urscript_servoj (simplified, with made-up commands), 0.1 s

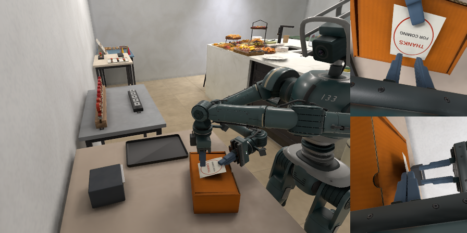R joints 59 33 -96 128 -22 -88 5, 463 -52 119, 97 14 -21, 22 -4 98, 0. L joints 101 -11 -108 45 -67 85 31, 536 -77 139, -2 1 -100, 38 92 0, 25. Torso joints 502. Base. Camera 878 512 657, -33 -84 -44, -92 38 -3
right: servoj([1.0337, 0.5790, -1.6763, 2.2388, -0.3899, -1.5390, 0.0868])
right: rq_move(254)
left: servoj([1.7645, -0.1986, -1.8937, 0.7829, -1.1700, 1.4764, 0.5333])
left: rq_move(196)
set_torso([0.502])
set_base([0.000, 0.000, 0.0000])

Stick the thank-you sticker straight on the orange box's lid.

right: servoj([1.0202, 0.5775, -1.6860, 2.2267, -0.4091, -1.5318, 0.0969])
left: servoj([1.7266, -0.1963, -1.9120, 0.7999, -1.1905, 1.4350, 0.5464])
